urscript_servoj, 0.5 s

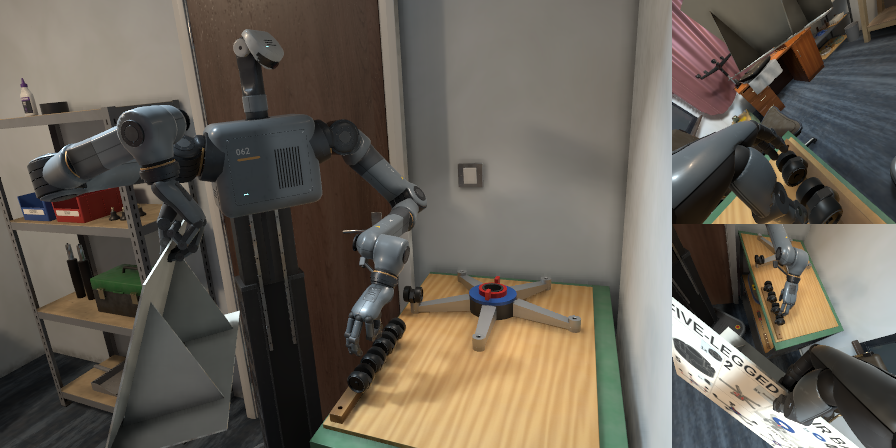R joints 53 81 -33 117 102 -99 -27, 482 -292 1284, -11 -49 -87, 18 85 -50, 0, tips 17 40 123, 24 53 125, 6 53 124, -14 43 56. L joints 5 44 -40 119 46 -54 -16, 432 99 954, -1 -1 -100, -47 88 0, 72, tips 17 -2 124, 28 -91 125, 6 -91 125, -13 -40 66. Torso joints 854. Base. Camera 1372 -295 1545, -90 33 -28, 37 92 -10
servoj([0.9300, 1.4103, -0.5745, 2.0504, 1.7790, -1.7206, -0.4798]) # right
rq_move(255) # right
set_thumb([0.017, 0.040, 0.123]) # right
set_index([0.024, 0.053, 0.125]) # right
set_middle([0.006, 0.053, 0.124]) # right
set_ring([-0.014, 0.043, 0.056]) # right
servoj([0.0908, 0.7759, -0.7039, 2.0774, 0.8062, -0.9479, -0.2713]) # left
rq_move(63) # left
set_thumb([0.017, -0.002, 0.124]) # left
set_index([0.028, -0.091, 0.125]) # left
set_middle([0.006, -0.091, 0.125]) # left
set_ring([-0.013, -0.040, 0.066]) # left
set_torso([0.854])
set_base([0.000, 0.000, 0.0000])

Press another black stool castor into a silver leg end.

servoj([0.9327, 1.4088, -0.5752, 2.0513, 1.7787, -1.7240, -0.4767]) # right
set_thumb([0.026, 0.079, 0.100]) # right
set_index([0.022, 0.027, 0.110]) # right
set_middle([0.006, 0.038, 0.115]) # right
servoj([0.1400, 0.5932, -0.7497, 1.9455, 0.5631, -0.9663, -0.0614]) # left
set_thumb([0.017, -0.001, 0.124]) # left
set_base([0.000, 0.000, 0.0003])
